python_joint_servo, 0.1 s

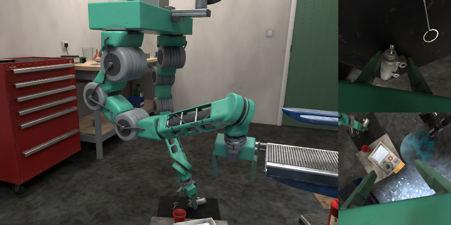R joints 12 -42 86 67 138 152 23, 387 -238 425, 0 34 -94, 100 0 0, 104. L joints -49 -47 31 71 142 69 86, 155 156 7, 19 20 -96, -71 70 0, 59. Torso joints 57. Base. Camera 452 -1038 830, -33 91 -26, 94 34 1
right.servo_j([0.215, -0.732, 1.506, 1.172, 2.406, 2.655, 0.395])
right.gripper.move(0.104)
left.servo_j([-0.861, -0.814, 0.549, 1.241, 2.486, 1.203, 1.503])
left.gripper.move(0.059)
torso.move(0.057)
base.move(0.000, 0.000, 0.000)

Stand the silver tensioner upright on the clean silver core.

right.servo_j([0.215, -0.731, 1.505, 1.172, 2.406, 2.654, 0.396])
left.servo_j([-0.861, -0.841, 0.565, 1.271, 2.482, 1.224, 1.490])
left.gripper.move(0.050)
